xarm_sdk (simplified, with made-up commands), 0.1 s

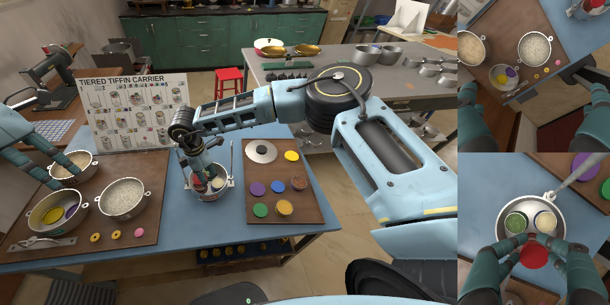R 477 -27 94, 3 -11 -99, -95 -32 0, 11, tips 19 -16 128, 19 12 127, -19 30 131, -19 -30 131. L 444 291 293, 0 0 -100, -68 -73 0, 112, tips 19 86 119, 19 -87 118, -19 -85 119, -19 86 119. Base. Head -15 48. Camera 130 -19 581, 64 -17 -75, -26 -97 0
right.set_servo_cartesian([476.6, -27.1, 94.4, 179.8, -6.6, -71.1])
right.set_gripper_position(83)
right.move_thumb(18.5, -15.7, 128.1)
right.move_index(18.6, 11.5, 127.3)
right.move_middle(-18.6, 30.2, 130.9)
right.move_ring(-18.6, -30.1, 130.9)
left.set_servo_cartesian([443.8, 290.7, 293.2, -179.9, 0.1, -42.7])
left.set_gripper_position(850)
left.move_thumb(18.8, 86.5, 118.6)
left.move_index(18.6, -86.5, 118.5)
left.move_middle(-18.6, -85.5, 119.1)
left.move_ring(-18.6, 85.8, 118.9)
base.move(0.0, 0.0, 0.0)
head.move(-14.8, 48.1)

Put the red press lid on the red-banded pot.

right.set_servo_cartesian([476.3, -27.0, 93.0, 179.8, -6.7, -71.1])
right.set_gripper_position(79)
right.move_thumb(18.5, -15.9, 127.6)
right.move_middle(-18.6, 15.1, 127.0)
right.move_ring(-18.6, -13.8, 127.1)
left.move_thumb(18.8, 87.2, 117.7)
left.move_middle(-18.6, -86.2, 118.5)
left.move_ring(-18.6, 86.6, 118.2)
base.move(0.0, -0.1, 0.0)
